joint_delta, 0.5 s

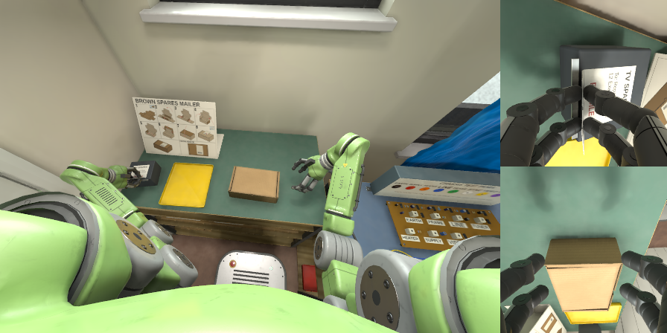R joints 11 -20 67 68 143 155 -62, 462 -161 147, 2 44 -90, -100 5 0, 75, tips 18 -46 147, 18 45 147, -18 46 147, -18 -46 147. L joints 58 -6 48 67 163 109 -78, 416 576 97, 43 9 -90, 88 18 44, 0, tips 19 6 147, 18 -8 147, -18 -7 147, -18 7 147. Torso joints 701. Base. Head 6 57. Camera 101 7 775, 54 5 -84, 10 -99 0

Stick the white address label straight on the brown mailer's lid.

R500499501501500501500501t500500500i500500500m500500500r500500500 L507489502508501502493500t499484492i500518490m500520489r500483489 B500500500 E500500
